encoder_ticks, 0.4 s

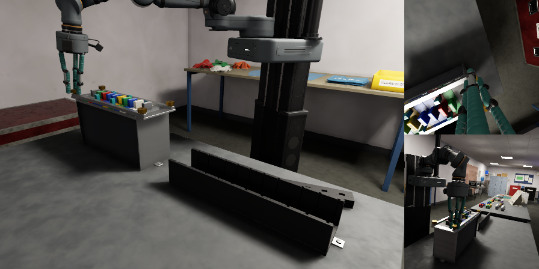R joints 14 -10 76 33 -25 77 -76, 764 -96 210, 11 -6 -99, 77 -63 13, 25. Torso joints 888. Base. Camera 668 967 408, -34 -87 -36, -93 36 2
2209,1937,2907,2421,1766,2919,1187,25,888,0,0,2048

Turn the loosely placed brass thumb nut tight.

2211,1936,2898,2442,1777,2899,1774,22,887,0,0,2048
